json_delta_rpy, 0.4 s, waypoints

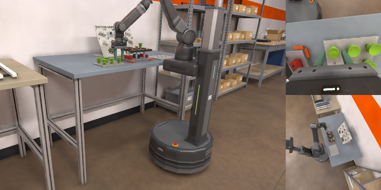R 341 435 895, 0 0 -100, 2 100 0, 52. Base. Camera -880 1415 1153, 66 -68 -33, -70 -71 5

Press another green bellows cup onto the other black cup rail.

{"arm": {"position": {"x": 0.2, "y": -0.3, "z": -4.8}, "rotation": {"roll": 0.2, "pitch": 0.0, "yaw": 0.0}, "grip": 0.11}, "base": {"forward": -0.1, "left": 0.0, "turn_left": 0.0}}
